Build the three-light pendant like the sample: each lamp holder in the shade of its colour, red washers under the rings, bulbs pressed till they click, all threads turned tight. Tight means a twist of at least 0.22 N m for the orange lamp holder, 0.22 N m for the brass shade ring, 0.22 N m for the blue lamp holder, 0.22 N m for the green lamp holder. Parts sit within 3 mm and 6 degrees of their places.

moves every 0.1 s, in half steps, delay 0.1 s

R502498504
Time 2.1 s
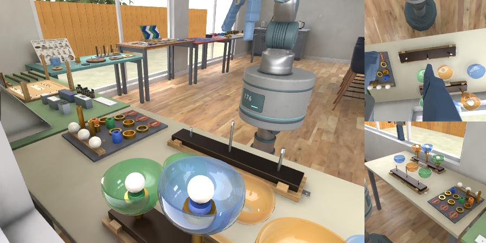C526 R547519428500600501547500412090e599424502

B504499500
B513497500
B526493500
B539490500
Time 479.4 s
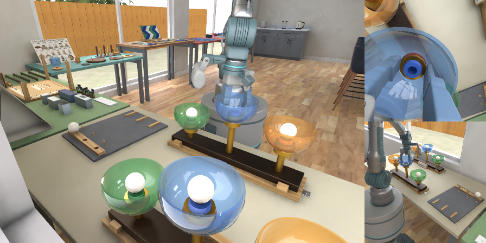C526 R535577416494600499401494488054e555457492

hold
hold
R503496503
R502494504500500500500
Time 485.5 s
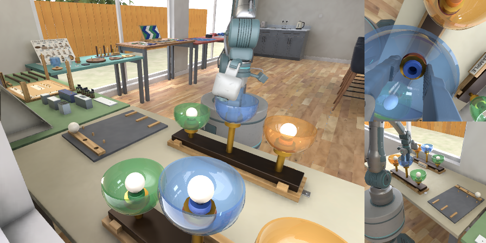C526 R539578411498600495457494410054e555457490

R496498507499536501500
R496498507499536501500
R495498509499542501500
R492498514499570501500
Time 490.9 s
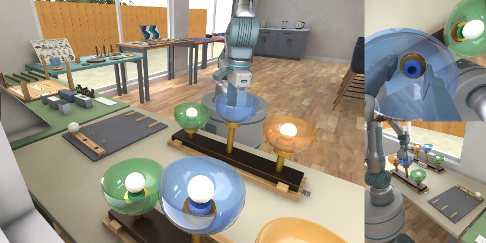C526 R541577424499600507488493599055e556456494

hold
hold
R504498501499516499500
R510498501499540499500
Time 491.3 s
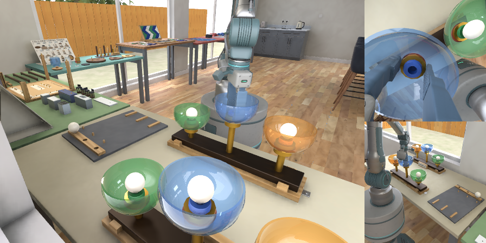C526 R541577424499600507488493599054e556456494

R517498500499568499500
R521498495499592499500
R522498491499608499500
R521498487499612499500
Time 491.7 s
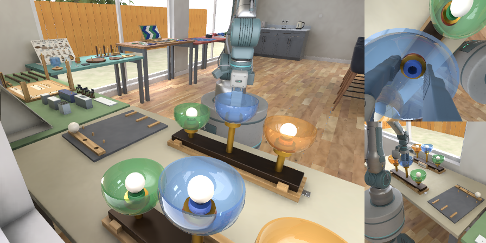C526 R544577423502600507535493594054e556456494

R518498481499612499500
R514498480499612499500
R508498477497614500500
R504498476497614500500
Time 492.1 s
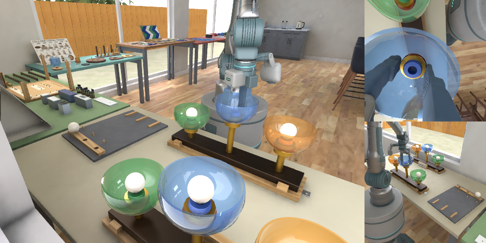C526 R548578419506600503593493536054e556456493

R498498476497612500500
R492498479497612500500
R488498480497612500500
R483498483499612499500
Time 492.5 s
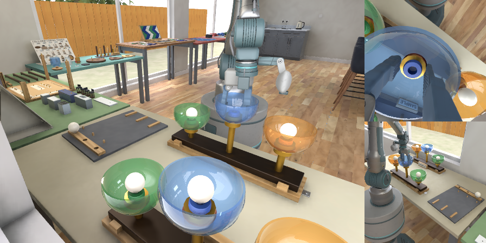C526 R548578414506600497588494453054e556457491

R480498489499612499500
R479498493497612500500
R479498499497602500500
R483498503497582500500
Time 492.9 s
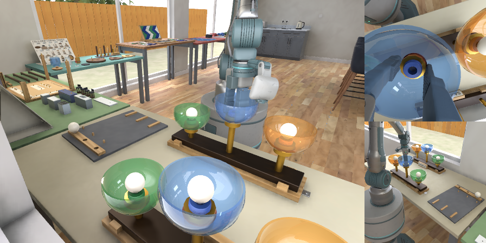C526 R543578410502600494524494403054e556457490

R490498504497554500500
R496498504499528501500
R500498503499512501500
R502498504497506500500
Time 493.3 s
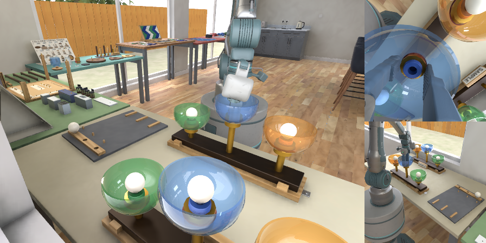C526 R540578410499600494480494402054e555457490

R502498504497506500500
R502498504497508500500
R500498503497510500500
R499498504497514500500
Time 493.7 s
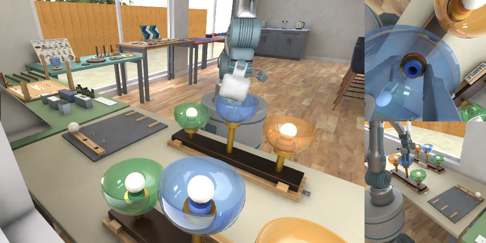C526 R540578410498600494475494403054e555457490

R499498504497514500500
R502498504497508500500
R502498504497506500500
hold
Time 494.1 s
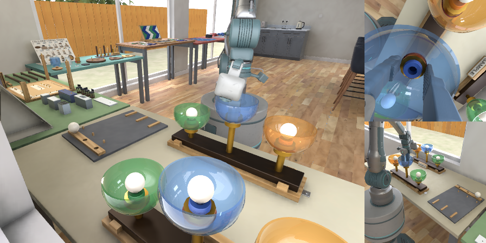C526 R539578410498600494466494406054e555457490

R503498503499504501500
R502498504499506501500
R502498504497508500500
R502498504499510499500
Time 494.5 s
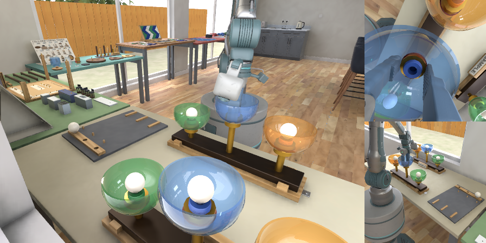C526 R539578411497600495462494408054e555457490

R502498504499510499500
R502498504497510500500
R502498504499510501500
hold
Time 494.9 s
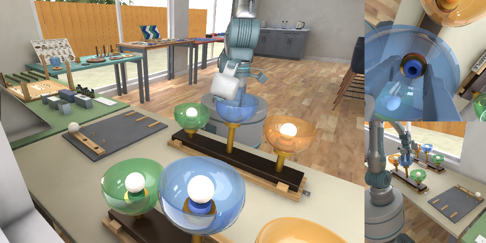C526 R539578411497600495455494411054e555457490

R503498503497504500500
R503498503499504499500
R503498503497504500500
R503498503499504501500
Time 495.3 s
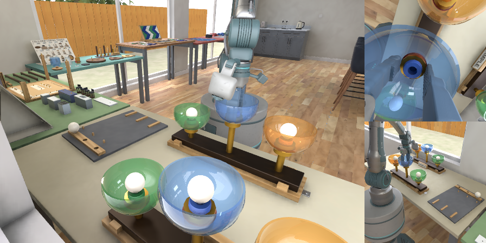C526 R538578411497600495452494413054e555457490

hold
R503498503497504500500
R503498503499504499500
R503498503499504499500
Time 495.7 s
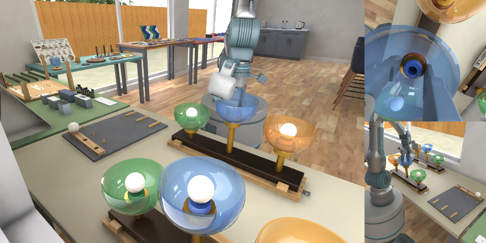C526 R538578411497600495450494414054e555457490

R503498503499504501500
R503498503499504501500
hold
R503498503499504499500
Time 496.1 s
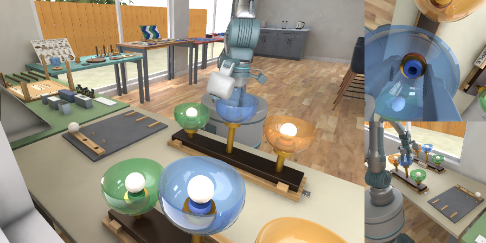C526 R538578411496600495447494415054e555457490

hold
R503498503500504500500
R503498503499504501500
R503498503500504500500
